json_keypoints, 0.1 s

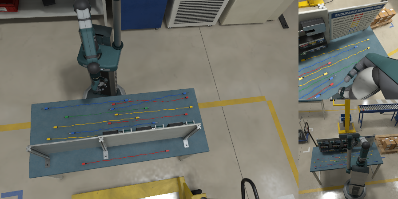R 345 153 1368, -29 50 -82, 59 -58 -56, 6, tips 15 32 124, 16 62 125, 6 43 74. Base. Camera 969 397 2802, -38 5 -92, -13 98 11
{"arm": {"points": [380.5, 93.8, 1466.1, 337.7, 160.8, 1375.3, 353.2, 145.7, 1360.6], "thumb": [15.3, 31.5, 123.8], "index": [15.7, 62.2, 124.6], "middle": [6.2, 43.3, 74.0]}, "base": [0.0, 0.0, 0.000]}

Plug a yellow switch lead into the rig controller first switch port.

{"arm": {"points": [385.7, 52.9, 1433.2, 330.8, 114.0, 1344.5, 347.7, 97.3, 1327.4], "thumb": [14.7, 29.9, 124.6], "index": [15.1, 64.8, 125.5], "middle": [6.2, 43.4, 74.7]}}
